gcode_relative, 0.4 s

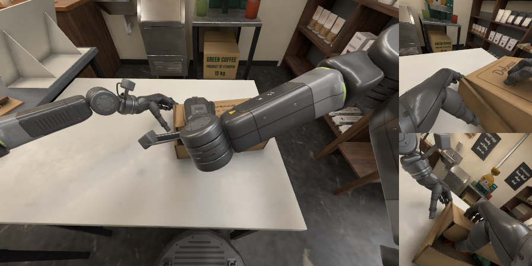R 459 21 82, 39 4 -92, 91 9 39, 65, tips 14 7 124, 21 86 125, 4 87 125, -13 84 121, -27 84 109. L 539 97 25, -18 -69 -70, -97 25 0, 96, tips 15 12 123, 22 -102 125, 4 -106 125, -12 -107 122, -27 -102 104. Base. Head 0 43. Camera 147 1 422, 62 0 -78, 0 -100 0

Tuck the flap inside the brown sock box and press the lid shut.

T1 G91 G1 X-9.7 Y-3.2 Z8.0 A-1.4 B13.1 C1.0 S58.2
T1 M100 (thumb) -0.2 -3.8 -0.2
T1 M100 (index) 0.0 1.2 -0.1
T1 M100 (middle) 0.0 1.0 0.0
T2 M100 (index) 0.0 1.5 1.3
